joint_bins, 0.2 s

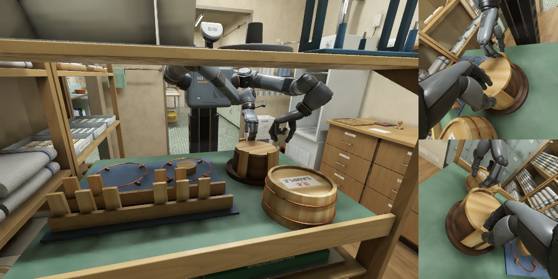R joints 108 13 -102 114 65 -87 143, 411 142 943, 6 -3 -100, 96 -26 6, 6, tips 17 35 123, 24 56 125, 6 58 124, -13 40 63. L joints 62 57 -51 81 119 -95 -89, 562 208 974, 0 -3 -100, 58 82 -3, 28, tips 16 -25 123, 26 -69 125, 6 -69 125, -13 -40 67. Torso joints 665. Base. Camera 1245 -277 1227, -92 22 -32, 23 97 1

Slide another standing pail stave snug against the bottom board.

126 122 131 118 139 121 129 0 128 128 128 128 128 128 128 128 128 128 128 128 128 128 128 128 128 128 128 76 128 128 128 128 128 128 128 128 128 128 128 128 128 128 128 128
